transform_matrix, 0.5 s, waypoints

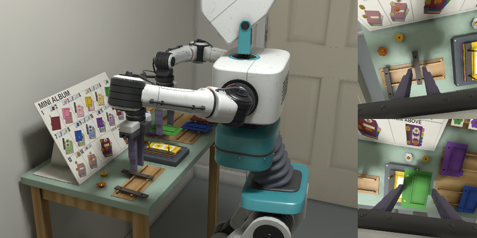R 372 -81 79, 0 -1 -100, -8 -100 1, 87. L 379 169 39, 0 0 -100, -12 -99 0, 30. Base. Camera -188 1409 728, 30 -88 -36, -95 -32 0
right matrix: 0.997 -0.083 0.003 0.372 -0.083 -0.997 -0.012 -0.081 0.004 0.012 -1.000 0.079; gripper: 0.087
left matrix: 0.993 -0.115 0.003 0.379 -0.115 -0.993 0.003 0.169 0.003 -0.004 -1.000 0.039; gripper: 0.030
base: 0.000 0.000 0.000

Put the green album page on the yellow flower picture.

right matrix: 0.997 -0.081 0.004 0.357 -0.081 -0.997 -0.005 -0.021 0.004 0.004 -1.000 0.068; gripper: 0.083
left matrix: 0.993 -0.115 0.003 0.379 -0.115 -0.993 0.002 0.169 0.003 -0.003 -1.000 0.039
